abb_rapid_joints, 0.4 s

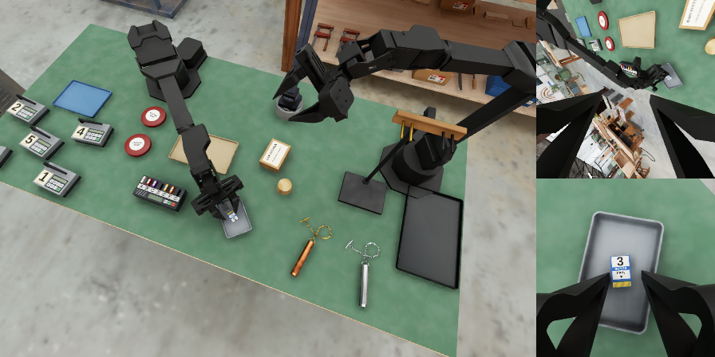R joints 47 41 71 7 45 164, 454 -16 16, 20 35 -91, 86 -51 0, 36. L joints 63 -11 91 -2 50 64, 270 70 353, 37 -67 -65, 15 73 -67, 55. Camera 603 176 779, -37 -16 -92, -41 91 1
T_ROB_R: MoveAbsJ [47.3,41.0,71.2,7.3,44.6,163.6], vmax, fine, tool0;
T_ROB_R: g_MoveTo 35.8;
T_ROB_L: MoveAbsJ [63.1,-11.2,91.3,-2.2,50.1,63.9], vmax, fine, tool0;
T_ROB_L: g_MoveTo 55.4;

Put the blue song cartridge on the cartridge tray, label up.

T_ROB_R: MoveAbsJ [47.3,32.3,75.3,7.0,48.0,164.0], vmax, fine, tool0;
T_ROB_R: g_MoveTo 59.9;
